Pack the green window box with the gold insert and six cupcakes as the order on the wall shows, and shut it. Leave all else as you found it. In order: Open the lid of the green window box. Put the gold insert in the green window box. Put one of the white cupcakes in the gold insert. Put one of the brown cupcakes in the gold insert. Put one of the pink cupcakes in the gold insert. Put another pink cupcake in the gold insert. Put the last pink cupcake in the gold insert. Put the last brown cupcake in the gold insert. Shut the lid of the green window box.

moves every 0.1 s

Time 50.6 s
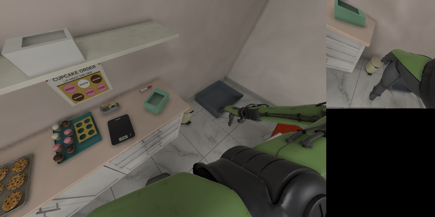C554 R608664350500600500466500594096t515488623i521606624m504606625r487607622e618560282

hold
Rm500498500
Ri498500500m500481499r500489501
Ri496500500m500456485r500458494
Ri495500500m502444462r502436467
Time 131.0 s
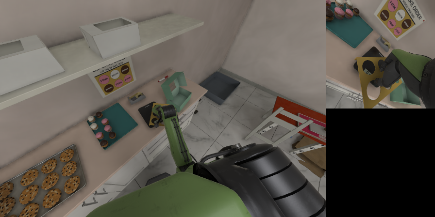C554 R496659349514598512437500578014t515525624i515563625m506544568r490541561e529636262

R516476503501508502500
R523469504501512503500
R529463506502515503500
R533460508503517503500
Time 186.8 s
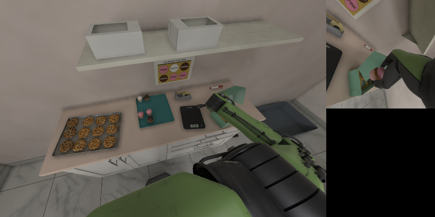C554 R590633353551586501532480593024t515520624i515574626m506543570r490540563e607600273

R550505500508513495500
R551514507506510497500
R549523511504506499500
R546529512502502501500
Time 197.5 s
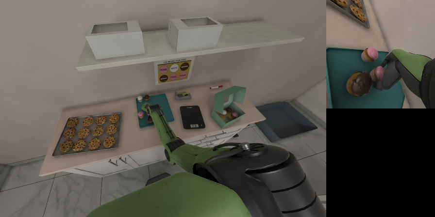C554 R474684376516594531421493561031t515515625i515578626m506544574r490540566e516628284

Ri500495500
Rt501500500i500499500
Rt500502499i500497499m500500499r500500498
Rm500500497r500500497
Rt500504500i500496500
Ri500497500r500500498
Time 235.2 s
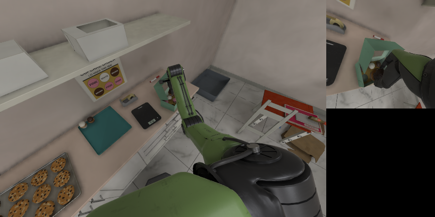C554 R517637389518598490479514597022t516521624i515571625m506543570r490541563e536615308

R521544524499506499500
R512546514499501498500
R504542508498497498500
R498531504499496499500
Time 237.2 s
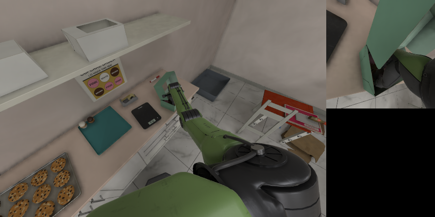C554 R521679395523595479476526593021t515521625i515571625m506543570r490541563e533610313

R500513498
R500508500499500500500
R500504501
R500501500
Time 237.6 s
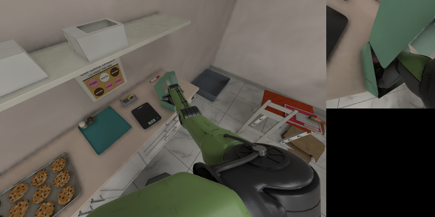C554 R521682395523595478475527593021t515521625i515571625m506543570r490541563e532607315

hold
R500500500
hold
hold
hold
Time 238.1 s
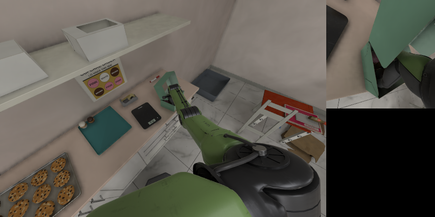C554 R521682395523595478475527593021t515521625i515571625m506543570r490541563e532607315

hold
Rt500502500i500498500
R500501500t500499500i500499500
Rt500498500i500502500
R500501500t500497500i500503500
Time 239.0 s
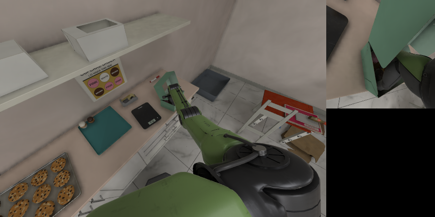C554 R521681395523595477476528593034t515513625i515580625m506543572r490541564e532607316

R500480502496500499500t500499500m500500502
R501472503495500498500i500501500
R508464508496501498500
R516461510497502497500
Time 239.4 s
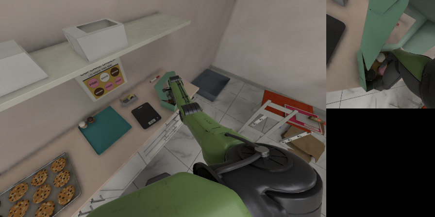C554 R524668397526592472477534591035t515512625i515581625m506543574r490540566e533604318

R518470509498502498500
R515482506499502498500t500500499
R508493502500501499500
hold
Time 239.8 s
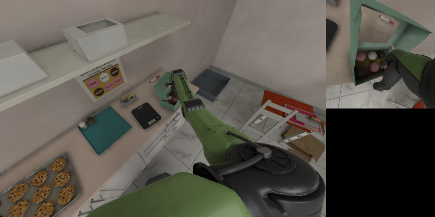C554 R529661399527592470480535591035t515512624i515581625m506543574r490540566e535601321

R500500500
hold
hold
hold
R500498500502500500500
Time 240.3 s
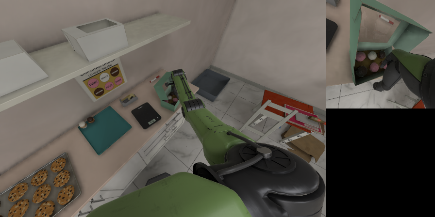C554 R529661400527592470480535591035t515512624i515581625m506543574r490540566e535601321

R498495501505499500500
R497492501508499500500
R496488500512499501500
R496485500515498502500
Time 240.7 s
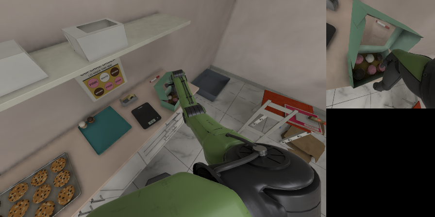C554 R528657400526595482478524595035t515512624i515581625m506543574r490540566e537608315

R496483499517498502500
R496481499518498503500
R496481499518497503500
R496481500517497503500
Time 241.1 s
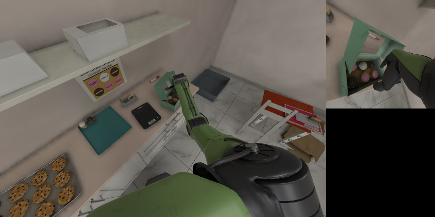C554 R526651401524597505475501597035t515512624i515581625m506543574r490540566e542618306

R496481500517497503500
R495480500517497503500
R495478500517496504500
R494476501518496504500
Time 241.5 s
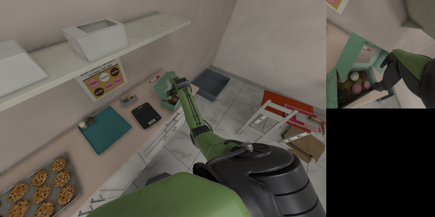C554 R524640402517592534470472591035t515512624i515581625m506543574r490540566e547623298

R492474503517496504500
R486471507516495504500
R478469511515494503500
R469470515512493502500
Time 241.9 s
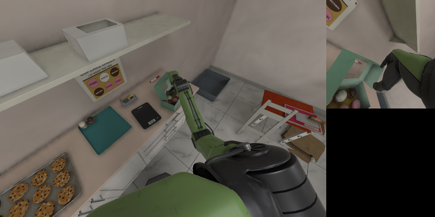C554 R517628406509582556466449579035t515512624i515581625m506543574r490540566e547625296

R463474519509494501500
R459487522507494501500
R459501523505494501500
R465513519503495500500
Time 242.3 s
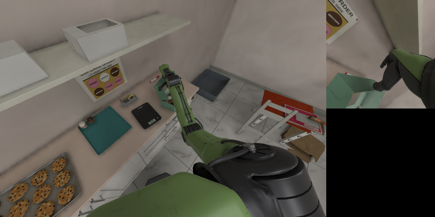C554 R501622416502576565460441570035t515512624i515581625m506543574r490540566e535620302

R472518515502496500500
R481516509
R489510505501499501500
hold
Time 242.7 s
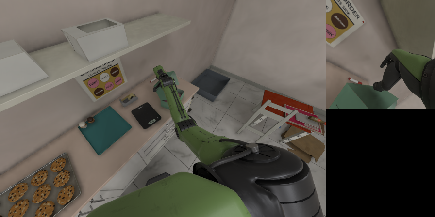C554 R492628420499574567457439567035t515512624i515581625m506543574r490540566e528618304

R498501500
hold
hold
R503499498502500501500
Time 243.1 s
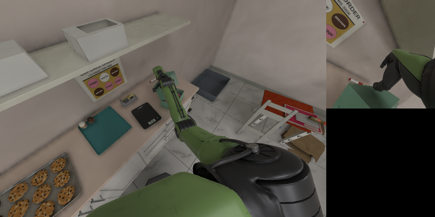C554 R492628420499574567457439567035t515512624i515581625m506543574r490540566e528617305

R507498495504501503500
R517497490505502506500
R525496485506503507500
R531498482503503504500
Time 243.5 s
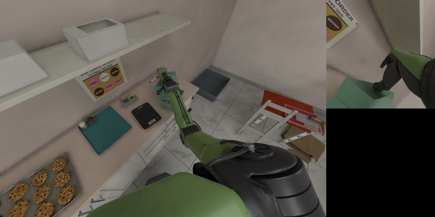C554 R500627416495569573464431563035t515512624i515581625m506543574r490540566e534622299

R533502482499503499500
R533506483496503497500
R532511484495503497500
R531516485495503497500
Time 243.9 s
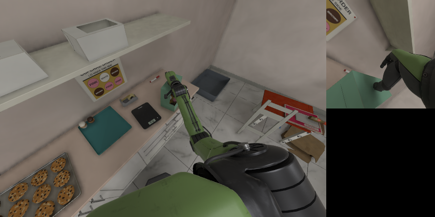C554 R512629409500572570465435567035t514513624i515581625m506543574r490540566e546627292

R530520485495503497500
R528523486495503497500t501500501
R525526488495502497500
R522529490495502497500
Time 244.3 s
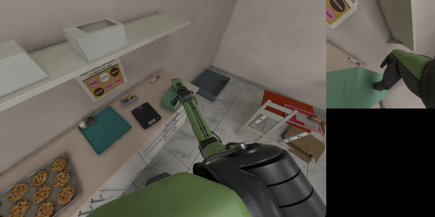C554 R526641402507577563465442574035t515512625i515581625m506543574r490540566e555628286

R519531491495502497500
R516534492496501498500
R513536493498500498500
R512536494499500499500
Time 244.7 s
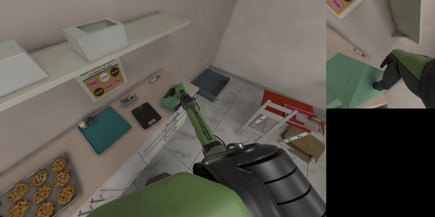C554 R532654399509580559464447577035t515513625i515581625m506543574r490540566e560629282

R511534495499500500500
R509529496499500499500
R506522497
R504515498
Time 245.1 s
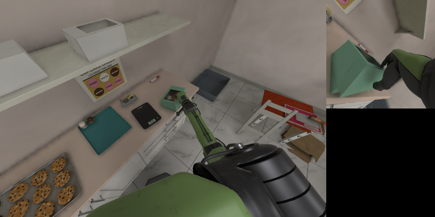C554 R536667397510581558463448577035t515513625i515581625m506543574r490540566e560630280

R502512498499500500500
R501510498498501500500
R501509498498501501500
R500508499498501501500
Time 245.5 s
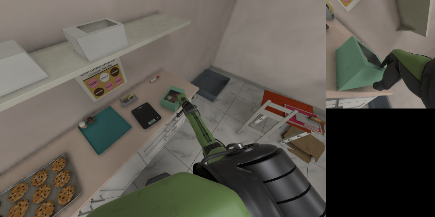C554 R537672396510582556465450579035t515513625i515581625m506543574r490540566e560630280

R499506499498501501500
R499502500499501501500
hold
hold
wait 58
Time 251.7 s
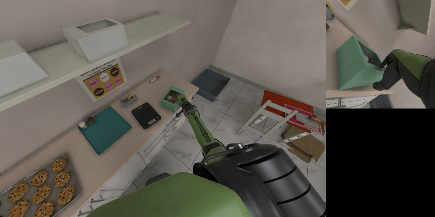C554 R537672396509583555466451580035t515513625i515581625m506543574r490540566e559630281

R500494500501500500500t500491500i500508500
R499486500502499500500t500483500i500517500
R498477498503499500500t500477498i500520499
R496471496503499501500
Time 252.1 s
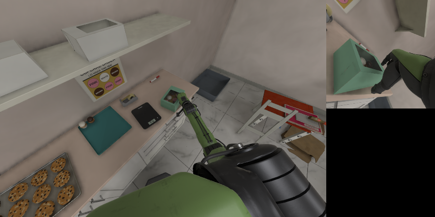C554 R536667395509581557465449578058t515497625i515597626m506543574r490540566e561630279

R489469490502499502500t500490498i500509498
R481469485501498502500
R474472481500498503500
R472475479499498503500
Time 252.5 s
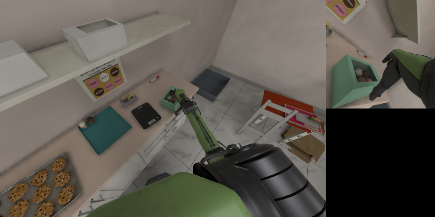C554 R529654390504581559465446576072t515487623i515606624m506543574r490540566e562631275

R471477478498498503500
R471477478498498504500
R473479480499498504500
R476481482499498503500
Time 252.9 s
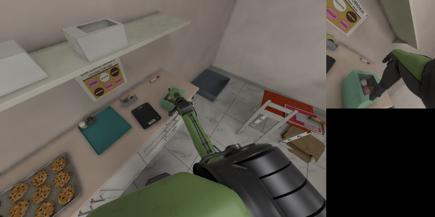C554 R517644381499582557466446577072t515487623i515606623m506543574r490540566e556634270

R482487486499499502500
R488492491499499501500
R494497496
hold
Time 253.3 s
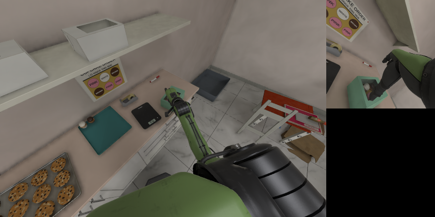C554 R511640377496583556465446577072t515487623i515606623m506543574r490540566e552635268

R499500500
hold
hold
hold
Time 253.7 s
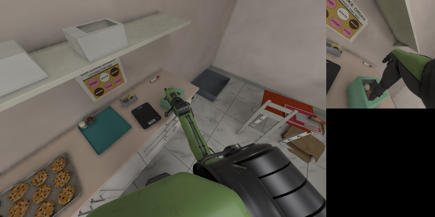C554 R511640377496583556465446577072t515487623i515606623m506543574r490540566e552635268

hold
hold
hold
hold
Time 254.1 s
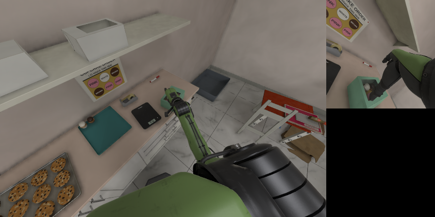C554 R511640377496583556465446577072t515487623i515606623m506543574r490540566e552635268

done
